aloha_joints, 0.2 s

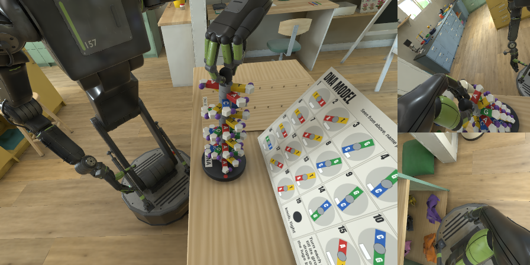R joints -34 18 -16 75 69 -20 39, 120 -144 545, 10 87 -48, 43 -47 -77, 96, tips 15 -12 123, 21 106 124, 4 106 125, -13 107 122, -28 104 102. L joints 98 34 -84 81 123 -77 -52, 490 80 1122, 1 0 -100, 15 99 0, 18, tips 15 -30 124, 24 -62 125, 6 -64 125, -10 -43 56, -22 -42 51. Torso joints 462. Base. Camera 713 -195 1307, -54 45 -71, 69 71 -8
[1.707, 0.596, -1.468, 1.415, 2.153, -1.345, -0.905, 0.19, 0.015, -0.030, 0.124, 0.024, -0.062, 0.125, 0.006, -0.064, 0.125, -0.010, -0.043, 0.056, -0.022, -0.042, 0.051, -0.594, 0.312, -0.286, 1.308, 1.206, -0.342, 0.682, 1.00, 0.015, -0.012, 0.123, 0.021, 0.106, 0.124, 0.004, 0.106, 0.125, -0.013, 0.107, 0.122, -0.028, 0.104, 0.102, 0.462, 0.000, 0.000, 0.000]

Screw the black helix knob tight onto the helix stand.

[1.687, 0.537, -1.440, 1.313, 2.186, -1.459, -1.069, 0.03, 0.016, -0.059, 0.112, 0.021, -0.047, 0.119, 0.005, -0.048, 0.118, -0.011, -0.043, 0.055, -0.021, -0.042, 0.051, -0.593, 0.312, -0.286, 1.307, 1.206, -0.343, 0.683, 1.00, 0.015, -0.012, 0.123, 0.021, 0.106, 0.124, 0.004, 0.106, 0.125, -0.013, 0.107, 0.122, -0.028, 0.104, 0.102, 0.462, 0.000, 0.000, 0.000]
